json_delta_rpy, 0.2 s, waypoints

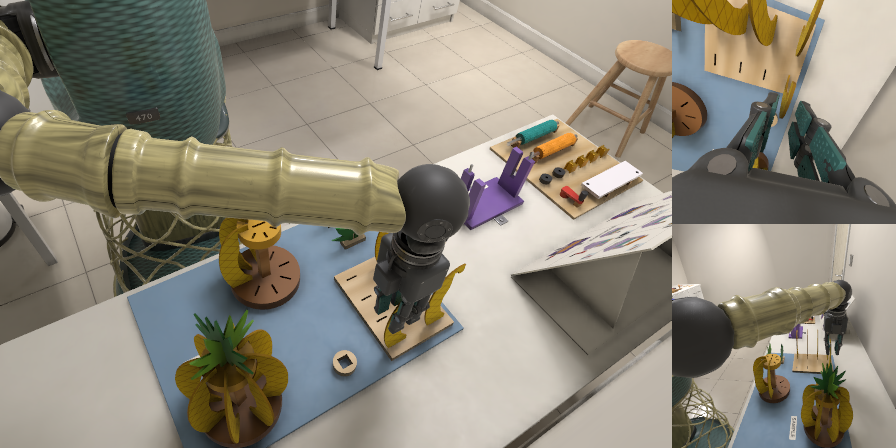R 763 295 151, 1 0 -100, 99 17 0, 25. Camera 1047 52 760, -59 27 -76, 36 93 5

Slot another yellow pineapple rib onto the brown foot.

{"arm": {"position": {"x": 0.2, "y": -0.1, "z": -17.3}, "rotation": {"roll": 0.1, "pitch": 0.0, "yaw": -0.1}}}
